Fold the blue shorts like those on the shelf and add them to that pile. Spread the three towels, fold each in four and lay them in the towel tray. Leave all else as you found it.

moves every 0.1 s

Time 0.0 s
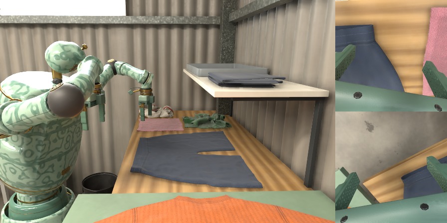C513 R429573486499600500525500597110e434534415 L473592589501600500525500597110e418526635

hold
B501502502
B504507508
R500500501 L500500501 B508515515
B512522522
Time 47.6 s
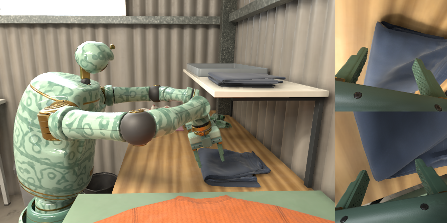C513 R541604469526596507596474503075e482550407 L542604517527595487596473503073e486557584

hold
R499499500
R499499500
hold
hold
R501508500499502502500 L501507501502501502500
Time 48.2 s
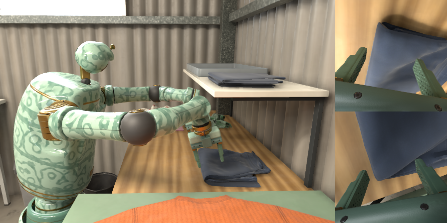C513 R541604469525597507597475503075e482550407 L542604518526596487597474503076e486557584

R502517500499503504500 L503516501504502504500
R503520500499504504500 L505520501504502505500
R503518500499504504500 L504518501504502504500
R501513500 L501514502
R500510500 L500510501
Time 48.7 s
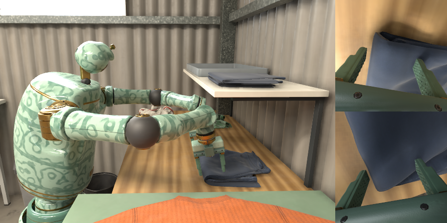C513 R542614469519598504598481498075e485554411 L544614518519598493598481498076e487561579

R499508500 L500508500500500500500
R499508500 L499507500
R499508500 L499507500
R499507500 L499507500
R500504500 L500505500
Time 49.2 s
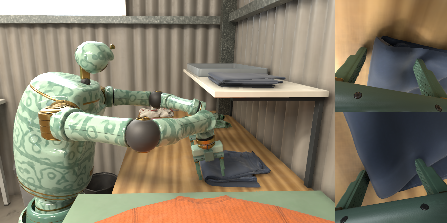C513 R542618469519598504598481498075e485557411 L544618518519598493598481498076e487564578

hold
hold
R502502500500500500493 L501502500500500500492
R503502500500500500486 L503502500500500500485
R505502500 L505502500
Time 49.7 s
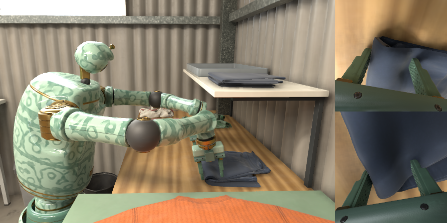C513 R543618469518598504598482498061e485557412 L544618518518598493598482498062e487564578

R505501500500500499490 L504501499500500499490
R505501500 L504501499
R504500500500500499493 L504500500500500499493
R505501500 L505501500
R504500500500500499492 L504500500500500500492
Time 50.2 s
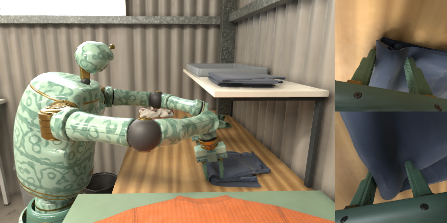C513 R545618469518598503598482498046e486557413 L547618518519598493598481498046e487564576

R504500500 L504500500
R504500499500500500492 L504501500500500500492
R504500499 L504501500
R504501499500500500492 L504501500500500500490
R504501500 L504501500
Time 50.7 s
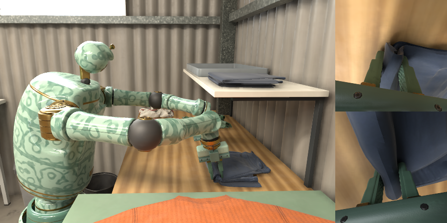C513 R547618469519598504598481498024e486557414 L549618518519598493598481498024e487564574

R504502500499500500490 L503502500500500500490
R504502499499500500490 L504502501500500500490
R503503499500500500492 L504502501500500500491
R503503499500500500492 L503502501500500500491
R502503499500500500494 L502503501501500500492
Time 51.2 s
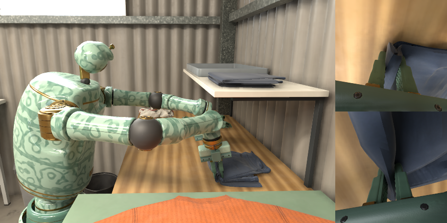C513 R549618469519598504598481498012e487557416 L550618518519598492598481498016e488565573

R501503500500500500494 L501503501501500500492
R500503499500500500494 L501502501501500500492
hold
hold
hold
R494496499499500495500 L494496501500499495500e499494516
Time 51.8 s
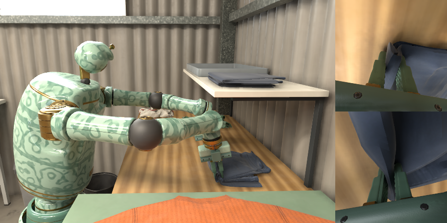C513 R549618469520598504598480498012e486557415 L550618518519598493598481498016e488565572

R487489499499500490500 L486489502500499489500
R483483499500500488500 L481484502500500488500
R482481500500500488500 L480481502500500488500
R481481500500500489500 L480482502500500489500
R481481501500500491500 L480481503500500491500
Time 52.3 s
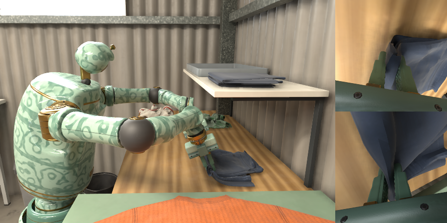C513 R541610469540592504592460499011e481554404 L542610518540591492592460498016e485559587

R480481502499500491500 L479481503500499491500
R480480502499500491500 L478481503500499491500
R480481501500500491500 L478481503500499491500
R480481501500499491500 L479480503500499491500
R480481501499499491500 L479481503501499491500
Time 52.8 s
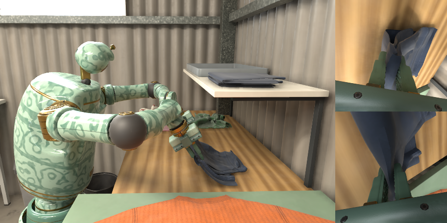C513 R530600469555584504584445499011e476549398 L530600519555583492583445500016e483553594

R481480502499500491500 L479481503501500491500
R483476502500500491500 L482476503500499491500
R486471503500499490500 L485472504500498492500
R488469503500499490500 L485470504501498492500
R488469503500499491500 L485470504501499491500
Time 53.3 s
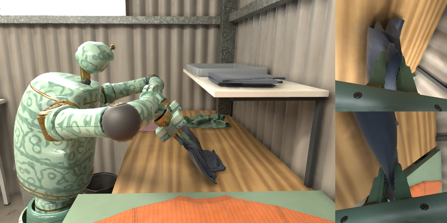C513 R522586471568573505573431501011e473543396 L521586521568573494573432501015e480543597

R487468503499499491500 L485470504501499491500
R488468503499499490500 L486469504500498491500
R492469503500499491500 L490469504500499491500
R496469503500500492500 L496469504501499492500
R498468504500500492500 L498470504501499493500
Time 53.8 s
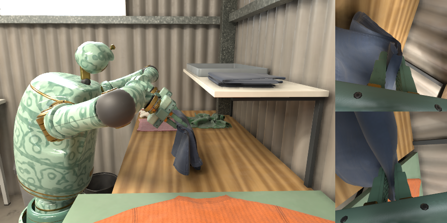C513 R516570473579561507561421502011e471534396 L515570522580560496561420502015e476531597

R498468504500500492500 L498470504500500492500
R498468503500500492500 L498469505500500492500
R498470503500500492500 L498471504500500493500
R499482501 L498482502500500495500
R500493500
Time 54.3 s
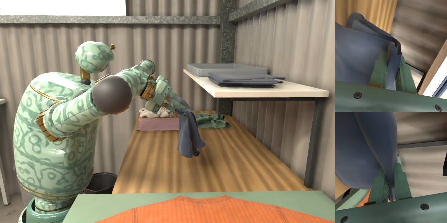C513 R516555474586551507551414502011e469527397 L514555524586550496550414502014e472524599

hold
hold
hold
hold
hold
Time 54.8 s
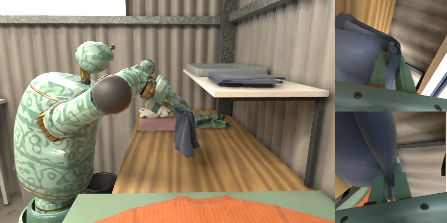C513 R516555474586551507551414502011e469527397 L514555524587550496550413502014e472524599

hold
hold
hold
hold
hold
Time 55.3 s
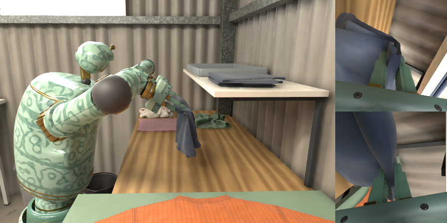C513 R516555474586551507551414502011e469527398 L514555524587550496550413502014e472524599

hold
hold
hold
hold
hold
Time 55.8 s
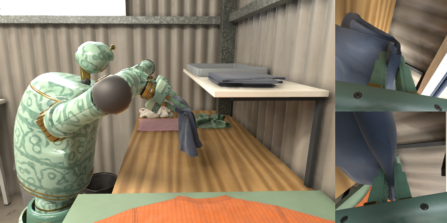C513 R516555474586551507551414502011e469527398 L514555524587550496550413502014e472524599

hold
hold
hold
hold
hold
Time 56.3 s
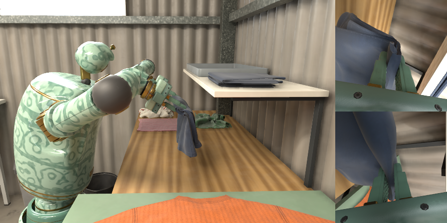C513 R516555474586551507551414502011e469527398 L514555524587550496550413502014e472524599

hold
hold
hold
hold
hold
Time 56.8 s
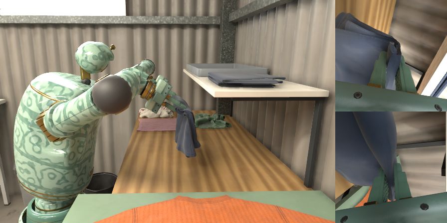C513 R516555474586551507551414502011e469527398 L514555524587550496550413502014e472524599

hold
hold
R499497500500501499500e497494501 L499496501e500498500
R498493499e496490501 L499492501e497494500
R498488499499500499500e496490500 L498489500e495489500
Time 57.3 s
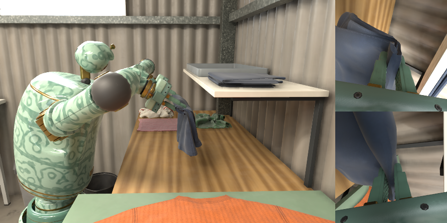C513 R516554475586550507550414501011e468525398 L514554524587550496550413502014e471523599

R498486499e495488500 L498486500e494486500
R499484499500500499500e494486500 L499485500e493484500
R499481500e493483500 L499481501e492482500
R499477500e492480500 L499478501e491480500
R499475499e491478501 L499475500e490478500
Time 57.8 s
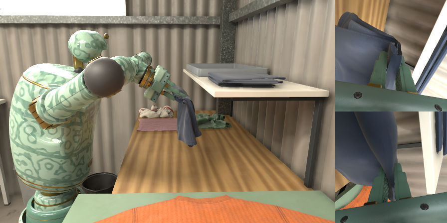C513 R515545475587549507549413501011e464516398 L513545524587549496550413502014e467513599

R499473499e491478500 L499473500e490478500
R500474499e492480501 L499475500e491479500
R500479500e494482501 L500479501500500499500e493483500
R500482500e495483501 L500482501e494484500
R500479499e494481501 L500480501e493481500
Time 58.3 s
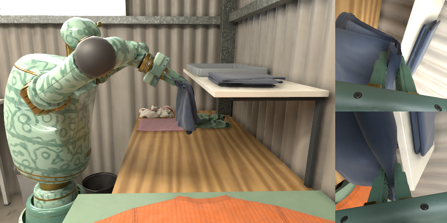C513 R515530475587550507550413501011e460505398 L513530524587549496549413502014e462501599

R499478499e493480501 L499478500e493481500
R499480499e494481501 L499480500e494483500
R500481499e494481501 L500481501e494483500
R501478499e494480501 L501479501e494481500
R500479499e495481501 L500479500e494482499
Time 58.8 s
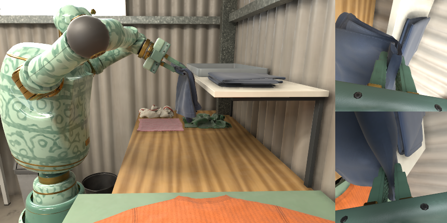C513 R515518474587550507550413502011e456494398 L513518524587549496549413502014e458491599

R500481499e495482501 L499481500e495483499
R500480499e495482501 L500481501e495483500
R500480499e495481501 L501480501e495482500
R500479500e495480501 L500479501e495481499
R500480499e496480501 L499480500e495481499
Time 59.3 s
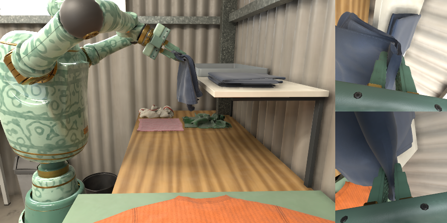C513 R515508475587550507550413501011e453483399 L513508524587549496549413502014e455480599

R500479499e495480501 L500479500e495481499
R500480499e496481501 L501480500e496483499
R500480499e496481501 L500480501e496482499
R501478500e496480501 L500478501e496481500
R500478500e496480502 L500479501e496481499
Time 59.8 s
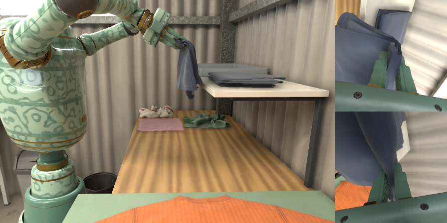C513 R515495475587550507550413501011e451472399 L513495524587549496549413502014e453470598

R500482499e497482501 L500483500e497483499
R500481499e497481501 L500481500500500501500e497482499
R500479499e497480501 L500478500e497481499
R500478499e497479501 L500478500e497481499
R500478499e497479501 L500479500e497481499
